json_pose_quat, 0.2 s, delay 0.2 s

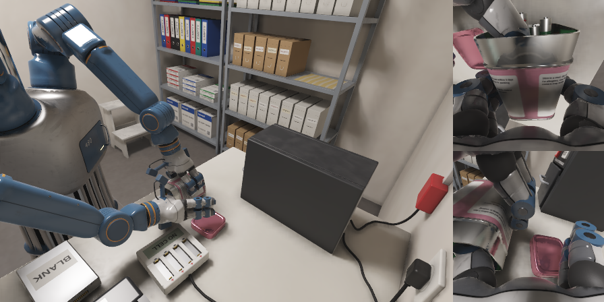R 545 -291 953, 73 62 -28, 68 -67 30, 115, tips 0 -72 116, 15 72 117, -15 69 119. L 524 -219 957, 31 -12 -94, -64 70 -30, 67, tips 0 47 116, 15 -42 118, -15 -42 117. Camera 579 -774 1426, 10 84 -53, 100 -8 6
{"right": {"position": [0.545, -0.291, 0.953], "rotation": [0.116, -0.698, -0.388, -0.590], "gripper": 0.115, "thumb": [0.000, -0.072, 0.116], "index": [0.015, 0.072, 0.117], "middle": [-0.015, 0.069, 0.119]}, "left": {"position": [0.524, -0.219, 0.957], "rotation": [0.122, -0.368, 0.915, -0.115], "gripper": 0.067, "thumb": [0.000, 0.047, 0.116], "index": [0.015, -0.042, 0.118], "middle": [-0.015, -0.042, 0.117]}}

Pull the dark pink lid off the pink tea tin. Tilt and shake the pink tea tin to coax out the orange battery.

{"right": {"position": [0.541, -0.295, 0.952], "rotation": [0.116, -0.698, -0.389, -0.590], "gripper": 0.114, "index": [0.015, 0.073, 0.117], "middle": [-0.015, 0.071, 0.118]}, "left": {"position": [0.524, -0.219, 0.958], "rotation": [0.123, -0.368, 0.915, -0.115], "gripper": 0.052, "thumb": [0.000, 0.026, 0.111], "index": [0.015, -0.024, 0.114], "middle": [-0.015, -0.024, 0.113]}}
